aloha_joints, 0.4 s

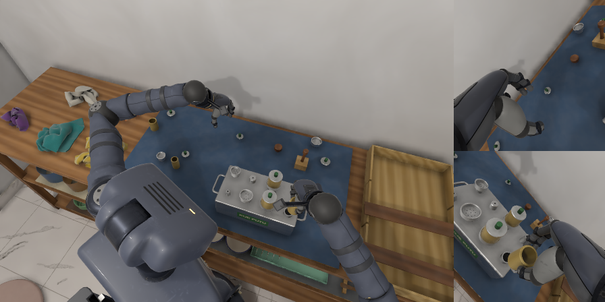R joints 64 47 -50 128 68 -85 31, 454 -116 241, 1 0 -100, 78 63 1, 33, tips 15 21 124, 24 69 126, 6 69 125, -10 41 57, -22 41 51. L joints 89 63 -74 112 67 -80 48, 552 278 270, 0 1 -100, -100 1 0, 59, tips 15 -9 124, 24 -84 125, 6 -84 125, -10 -40 66, -21 -39 59. Torso joints 706. Base. Camera 33 -200 1029, 44 39 -81, 65 -76 -1
[1.546, 1.093, -1.286, 1.955, 1.171, -1.393, 0.846, 0.62, 0.015, -0.009, 0.124, 0.024, -0.084, 0.125, 0.006, -0.084, 0.125, -0.010, -0.040, 0.066, -0.021, -0.039, 0.059, 1.124, 0.821, -0.868, 2.235, 1.185, -1.489, 0.546, 0.34, 0.015, 0.021, 0.124, 0.024, 0.069, 0.126, 0.006, 0.069, 0.125, -0.010, 0.041, 0.057, -0.022, 0.041, 0.051, 0.706, 0.000, 0.000, 0.000]

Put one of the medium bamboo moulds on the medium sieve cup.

[1.545, 1.093, -1.285, 1.955, 1.172, -1.392, 0.846, 0.62, 0.015, -0.009, 0.124, 0.024, -0.084, 0.125, 0.006, -0.084, 0.125, -0.010, -0.040, 0.066, -0.021, -0.039, 0.059, 1.295, 0.537, -0.926, 2.183, 1.203, -1.626, 0.667, 0.19, 0.017, 0.036, 0.121, 0.022, 0.060, 0.123, 0.006, 0.063, 0.123, -0.010, 0.041, 0.057, -0.021, 0.041, 0.051, 0.706, 0.000, 0.000, 0.000]
